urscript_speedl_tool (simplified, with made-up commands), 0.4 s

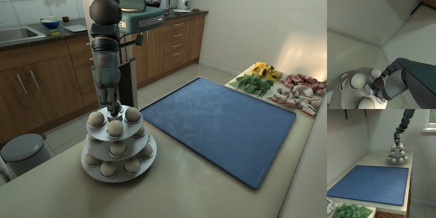R -128 289 412, 0 100 0, 1 0 -100, 15, tips 12 25 125, 16 68 125, 6 44 70. Base. Camera 494, 2 59 81, 100 -3 0

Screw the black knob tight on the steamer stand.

speedl(in_tool([0.000, 0.000, 0.000, 0.00, 0.00, 0.00]), a=5)
rq_move(197)
set_thumb([-0.021, -0.042, 0.008])
set_index([0.009, 0.043, 0.008])
set_middle([0.000, 0.000, 0.000])
set_base([0.000, 0.000, 0.000])
